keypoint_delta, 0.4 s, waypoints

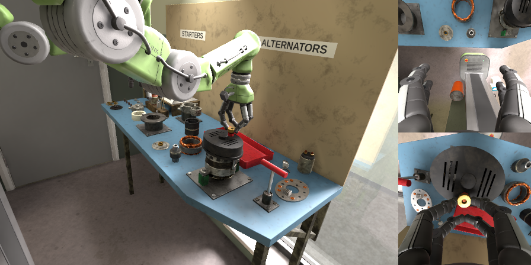R 133 310 703, 0 100 0, -76 0 65, 20, tips 18 -18 146, 18 18 146, -18 6 142, -18 -6 142. L -171 202 736, 0 100 0, 58 0 -82, 126, tips 18 74 147, 18 -74 147, -18 -74 147, -18 74 147. Base. Camera 500, 2 43 90, 100 -4 0

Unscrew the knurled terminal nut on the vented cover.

R484500504495499531505499468t500515494i500480491m500491496r500508496 L500500499500500501500500501 B501500500
